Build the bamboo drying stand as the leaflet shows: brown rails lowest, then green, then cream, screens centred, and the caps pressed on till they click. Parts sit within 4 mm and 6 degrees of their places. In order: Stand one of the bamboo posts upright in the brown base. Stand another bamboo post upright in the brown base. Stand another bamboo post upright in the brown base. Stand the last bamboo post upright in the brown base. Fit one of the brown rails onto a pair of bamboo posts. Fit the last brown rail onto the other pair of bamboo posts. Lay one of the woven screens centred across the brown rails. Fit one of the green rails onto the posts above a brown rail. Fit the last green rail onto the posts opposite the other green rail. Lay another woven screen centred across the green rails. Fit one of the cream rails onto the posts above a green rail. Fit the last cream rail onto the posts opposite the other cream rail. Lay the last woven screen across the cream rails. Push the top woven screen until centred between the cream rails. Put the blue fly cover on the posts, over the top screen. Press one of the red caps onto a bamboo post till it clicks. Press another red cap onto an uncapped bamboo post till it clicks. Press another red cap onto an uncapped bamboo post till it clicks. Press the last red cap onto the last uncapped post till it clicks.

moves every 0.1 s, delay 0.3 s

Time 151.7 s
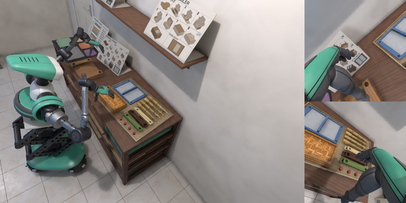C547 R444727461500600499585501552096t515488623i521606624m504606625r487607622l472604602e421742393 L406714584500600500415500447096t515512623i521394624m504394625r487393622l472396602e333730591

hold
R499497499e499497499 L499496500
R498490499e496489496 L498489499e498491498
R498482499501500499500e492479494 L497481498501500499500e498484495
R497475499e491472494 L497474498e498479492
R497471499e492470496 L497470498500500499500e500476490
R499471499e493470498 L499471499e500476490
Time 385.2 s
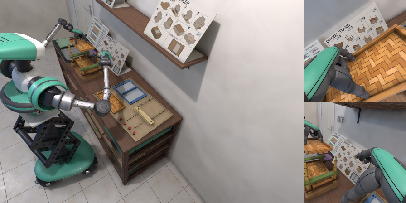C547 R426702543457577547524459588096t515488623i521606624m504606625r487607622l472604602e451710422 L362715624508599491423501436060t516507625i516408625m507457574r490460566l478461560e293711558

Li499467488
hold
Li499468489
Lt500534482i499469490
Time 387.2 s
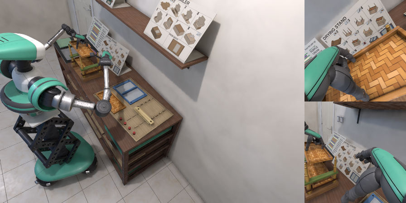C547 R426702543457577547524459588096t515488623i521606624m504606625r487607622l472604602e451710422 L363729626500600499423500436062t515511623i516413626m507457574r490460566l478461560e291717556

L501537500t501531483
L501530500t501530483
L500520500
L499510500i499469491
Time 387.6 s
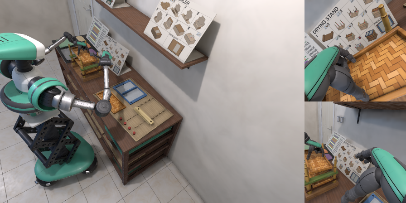C547 R426702543457577547524459588096t515488623i521606624m504606625r487607622l472604602e451710422 L363746626500600499423500436062t515511623i516413626m507457574r490460566l478461560e289723552

hold
hold
hold
hold
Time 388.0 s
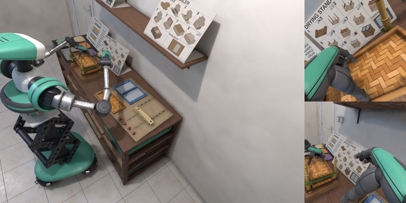C547 R426702543457577547524459588096t515488623i521606624m504606625r487607622l472604602e451710422 L363756626500600499423500436062t516512623i516413626m507457574r490460566l478461560e289727551

Li499468490
hold
Lt499530483
hold
hold
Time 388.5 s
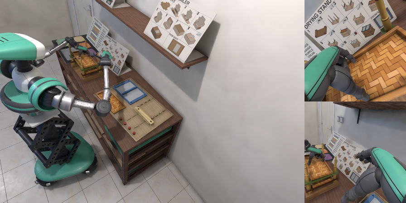C547 R426702543457577547524459588096t515488623i521606624m504606625r487607622l472604602e451710422 L363756626500600499423500436062t516511623i516412626m507457574r490460566l478461560e289727551

hold
Li500469491
hold
L501500500500500501500t501531483
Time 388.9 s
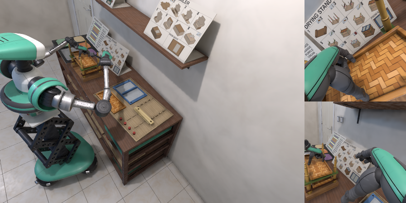C547 R426702543457577547524459588096t515488623i521606624m504606625r487607622l472604602e451710422 L363756626500600499423500436062t515511623i516413626m507457574r490460566l478461560e289727551

L502501501501500501500t501530484
L504503501501499501500i500470492
L503504500i499470492
L501504499i499471492
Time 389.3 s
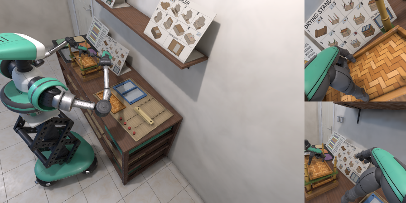C547 R426702543457577547524459588096t515488623i521606624m504606625r487607622l472604602e451710422 L363756626500600499423500436061t515511623i516412626m507457574r490460566l478461560e289727551

hold
L497502498500500501500t499504498i498493499
L497502497t499490501i499497500
L496502497t500493502i500505500r500500499
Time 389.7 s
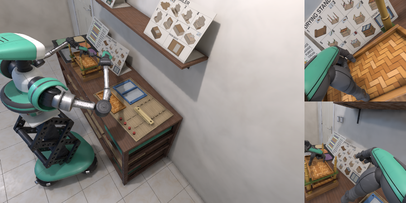C547 R426702543457577547524459588096t515488623i521606624m504606625r487607622l472604602e451710422 L364757627500600501424500435062t516511623i516412626m507457574r490460566l478461560e290727551

L497500498t500485503i501516500m500500497r500500497l501499498
L497499498t501478503i502525499
Lt500478501i501520498m500500497r500500497l501499497
Lt501483498i501507499m500500497r500500497
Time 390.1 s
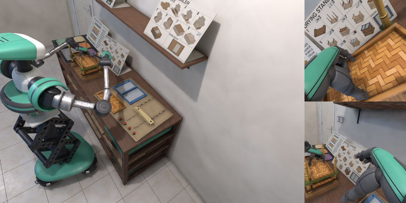C547 R426702543457577547524459588096t515488623i521606624m504606625r487607622l472604602e451710422 L363758626499600501424500435056t515504625i515409626m507457574r490460566l478461560e288728550

Lt500509497i499478501m500500503r500500502l500500502
Lt500516496r500500502l500500502
Lt500520497
L500500500t499507499i499492499r500500502l500501501
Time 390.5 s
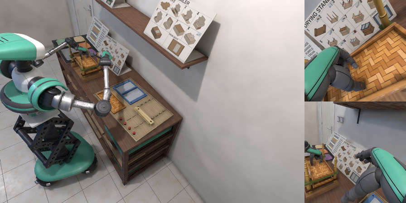C547 R426702543457577547524459588096t515488623i521606624m504606625r487607622l472604602e451710422 L362758625499600501424499435023t515483627i517434624m507457571r490460562l479460557e288728550

Lt499500501
L500495500t500497501i500499499
L500487500i500501500
L500475500
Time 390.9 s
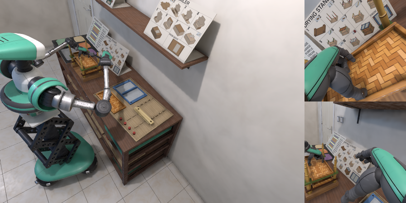C547 R426702543457577547524459588096t515488623i521606624m504606625r487607622l472604602e451710422 L363758625499600501424499435052t515500623i515410626m507457574r490460565l479460559e288728550

L500463500
L500455499
L500451499
L500451500
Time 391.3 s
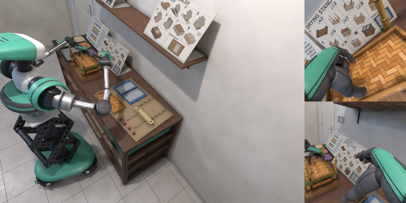C547 R426702543457577547524459588096t515488623i521606624m504606625r487607622l472604602e451710422 L363755625499600501424499435050t515497624i515409625m507457574r490460566l478461559e288726551

L500451500
L500458500
L500469500
L500482500
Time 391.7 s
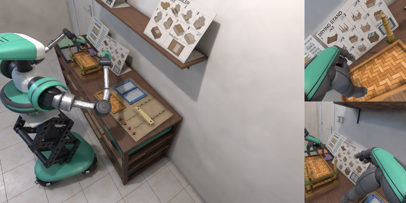C547 R426702543457577547524459588096t515488623i521606624m504606625r487607622l472604602e451710422 L362734625499600501424500435049t515497624i515409626m507457574r490460566l478461559e290719555

L500492500
hold
hold
hold
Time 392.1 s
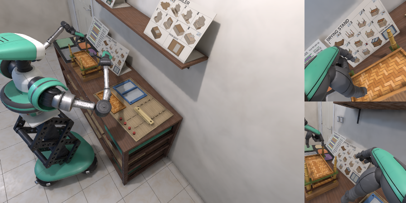C547 R426702543457577547524459588096t515488623i521606624m504606625r487607622l472604602e451710422 L363720625499600501424500435049t515497624i515409626m507457574r490460566l478461559e293713557

hold
B500497497
B499488487
B497475474
L504497496 B495463462
B493455453
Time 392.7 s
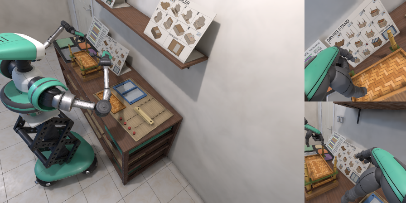C547 R426702543457577547524459588096t515488623i521606624m504606625r487607622l472604602e452710421 L363720625499600500424499435049t515497624i515409626m507457574r490460566l478461559e294713557

B492450448
B492450447
B493455452
B494463460
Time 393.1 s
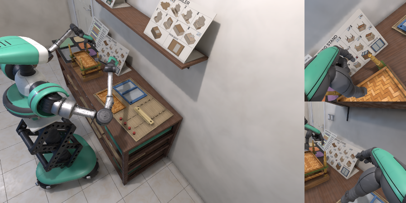C547 R441702527461577550531460586096t515488623i521606624m504606625r487607622l472604602e458710400 L384720615499600500419500442049t515497624i515409626m507457574r490460566l478461559e314713551

B496473471
B499486484
B501490489
B503481481
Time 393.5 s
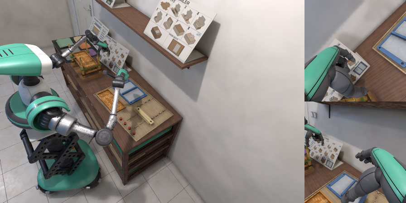C547 R465702495468577556543459580096t515488623i521606624m504606625r487607622l472604602e462710369 L422720589499600501411499454049t515497624i515409626m507457574r490460566l478461559e341713538

B504466467
B505454454
B505447446
B505445444
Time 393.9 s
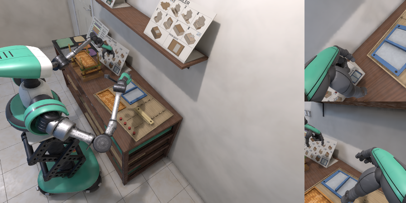C547 R472702483472577557548460578096t515488623i521606624m504606625r487607622l472604602e464710358 L435721581500600500409500459049t515497624i515409626m507457574r490460566l478461559e350713533

B505449448
B504458457
B503472471
B502487486
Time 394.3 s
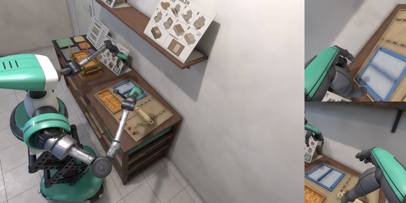C547 R497702447480577561559459570096t515488623i521606624m504606625r487607622l472604602e467710328 L473720549499600501404499473049t515497624i515409626m507457574r490460566l478461559e380713517

hold
hold
hold
hold
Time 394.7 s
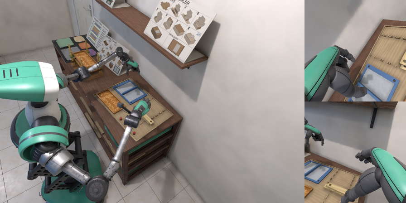C547 R506702425486576563565459564096t515488623i521606624m504606625r487607622l472604602e467710309 L491719529499600502402499482049t515497624i515409626m507457574r490460566l478461559e397713505

hold
hold
hold
hold
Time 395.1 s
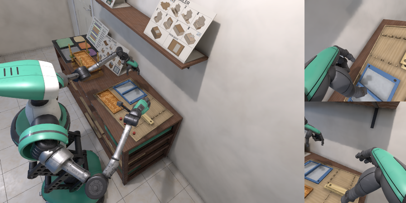C547 R505702427486577562565459564096t515488623i521606624m504606625r487607622l472604602e467710309 L491720530499600501402499482049t515497624i515409626m507457574r490460566l478461559e397713505

hold
hold
L506500490500497500500t500494500i500505500
L512501480500494500500t500488500i500510500
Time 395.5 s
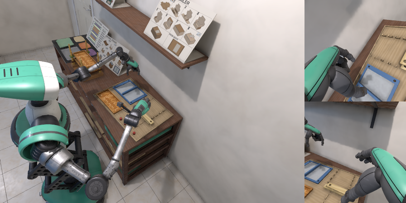C547 R506702426486577563565459564096t515488623i521606624m504606625r487607622l472604602e467710309 L491720530499600501402499482049t515497624i515409626m507457574r490460566l478461559e398713505

L520505466500490500500t500488500i500511500
L526509457500486500500t500489500i500511500
L528516453499485500500t500498500i500503500
L528523455499486500500t501491499i501509499m500500498r500500498l501500499
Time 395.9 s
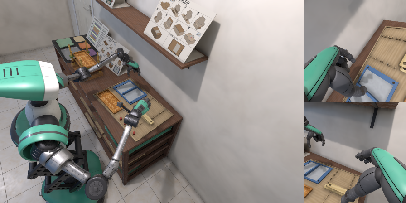C547 R506702426486577563565459564096t515488623i521606624m504606625r487607622l472604602e467710309 L494720526499600501402499478042t515492624i515414626m507457574r490460566l478461559e399714504

L525531459500487500500t500499500i500503500m499500500r501500500l501500500
L523537463500488499500t500497500r500500501
L519543468500489499500t500495499i500507499m500499500r500499500
L517548471500490500500t500499500i499500500m500500501r499500500
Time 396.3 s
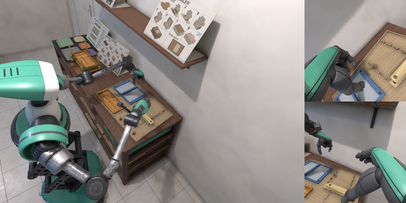C547 R506702426486577563565459564096t515488623i521606624m504606625r487607622l472604602e467710309 L505726509499600500409499459028t515483624i515424625m507457574r490460566l479461559e407717497

L516549473500492500500t500501500i500499500
L515550475500492500500m500500501
L514550476500492499500
L514549477500492499500
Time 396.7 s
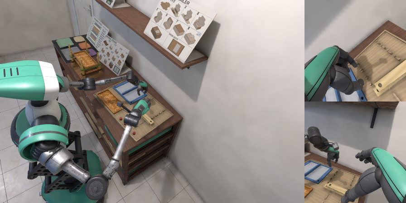C547 R506702426486577563565459564096t515488623i521606624m504606625r487607622l472604602e467710309 L514743495499600500417500445019t515477624i515430625m506456574r490459566l479461559e412724487

L511540481500494500500
L508528487500496500500
L504514493
hold
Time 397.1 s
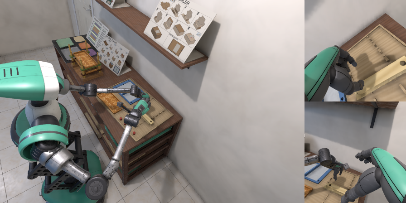C547 R506702426486577563565459564096t515488623i521606624m504606625r487607622l472604602e467710309 L520764485500600500423500436024t515480624i515426625m506457575r490460566l479461559e416729477

hold
hold
L500509498
L500520496499500500500e498503499
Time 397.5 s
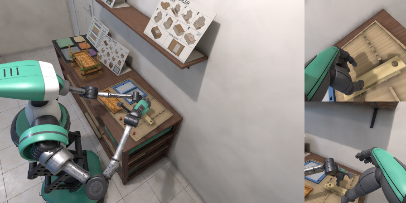C547 R506702426486577563565459564096t515488623i521606624m504606625r487607622l472604602e467710309 L523772481499600500425500433024t515480624i515426625m506457575r490460566l479461559e418729473

L499532496e498505496
L499535498
L499531498
L500521499500500499500
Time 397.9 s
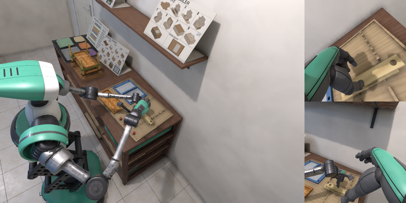C547 R506702426486577563565459564096t515488623i521606624m504606625r487607622l472604602e467710309 L523776481500600500425500434024t515480624i515426625m506457575r490460566l479461559e418730472

L500510499
hold
hold
L500500501t500498500i500503500
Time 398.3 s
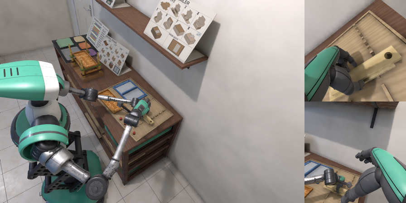C547 R506702426486577563565459564096t515488623i521606624m504606625r487607622l472604602e467710309 L522788480500600500425500434024t515480624i515426625m506457575r490460566l479461559e418732470

Lt500495500i500505500
hold
Li500505500
Lt500499500i500503500
Lt500494499i500507498m500500498r500500499l500500499
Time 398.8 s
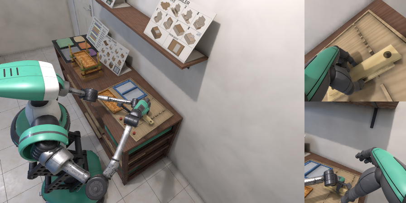C547 R506702426486577563565459564096t515488623i521606624m504606625r487607622l472604602e467710309 L522789480500600500425500434023t515480624i515427625m506457575r490460566l479461559e418732470

Lt501489498i501511497m500500497r500500497l500500497
Lt501487498i501512497m500500497l501500497
Lt501486497m500500497r500500497
Lt501486497i502511497m500500497r500500497l501499497
L500501500i502512497m500500497
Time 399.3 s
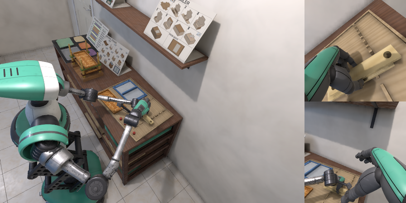C547 R506702426486577563565459564096t515488623i521606624m504606625r487607622l472604602e467710309 L522788480500600500425500434020t515479624i515431625m506457573r490460565l479461559e418732470

Lm500500497r500500497
Lm500500497r500499497l500500498
L500499500
L500492500m500500497r500499497l500500498
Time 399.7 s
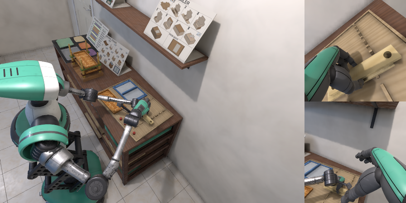C547 R506702426486577563565459564096t515488623i521606624m504606625r487607622l472604602e467710309 L522788480500600500425500434019t515478624i516432625m506456569r490460561l479460554e418732470

L500482500
L499467500500501500500
L497455500500502500500m500499498r500499499l500499499
L490448503500506500500
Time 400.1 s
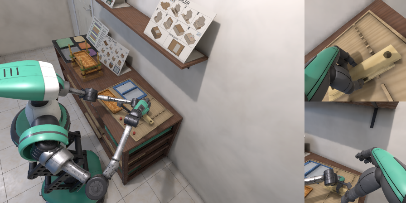C547 R506702426486577563565459564096t515488623i521606624m504606625r487607622l472604602e467710309 L522787480500600500425500434019t515477624i516432625m506456565r490459558l479460552e418732470

L483448504500509500500
L478449505500512500500r500498499l500499500e485496528
L477449505500513501500
L477449505500514501500
